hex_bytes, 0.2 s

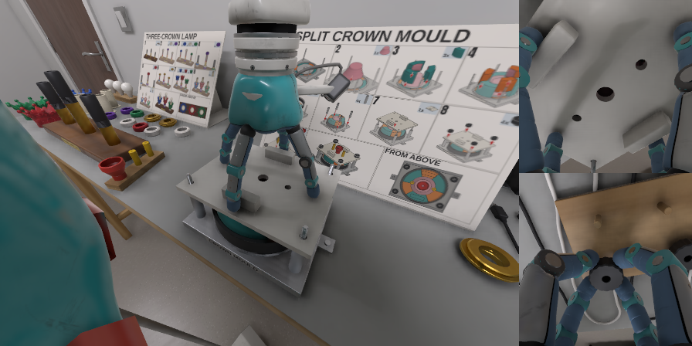R 657 210 -146, 0 100 -1, 13 -1 -99, 22, tips 0 -17 123, 18 0 123, 0 19 123, -18 0 123. L 6 153 198, 0 100 -1, 86 0 -52, 126, tips 0 73 123, 68 0 123, 0 -72 124, -70 0 123. Base. Head 43 38. Camera 251, 0 62 79, 100 0 0

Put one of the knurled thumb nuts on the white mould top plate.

6807126F8800800800F0D8008177FD7F28007F38007F17F380D8007F38008008008008008000008007EA800800800800800800800800800800800800800800800
